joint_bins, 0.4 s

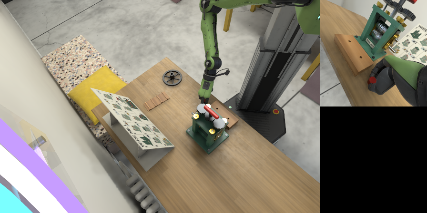R joints -47 52 107 -28 63, 257 -406 18, 0 0 -100, 97 -25 0, 15, tips 15 32 124, 23 63 125, 5 61 125, -10 42 57. Torso joints 868. Base. Camera 901 -428 1071, -47 -19 -86, -18 98 -11

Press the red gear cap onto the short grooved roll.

104 173 130 172 126 1 128 128 128 128 128 128 128 128 128 128 128 128 128 128 128 128
